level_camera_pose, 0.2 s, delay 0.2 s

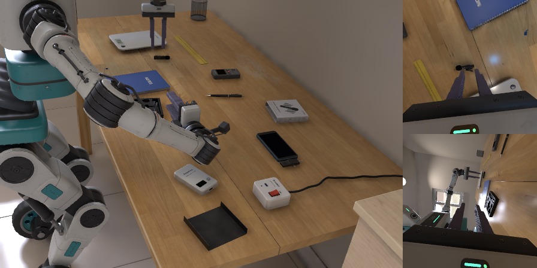R -42 683 1190, -38 1 92, 0 100 -1, 31. L -127 763 1785, 2 99 -16, -99 0 -16, 31. Base. Camera 817, 4 55 83, 100 -7 0
R489671547462501592500600499031 L468691696502599484401500484031 B500500500

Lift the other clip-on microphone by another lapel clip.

L468692696502599485401500484031
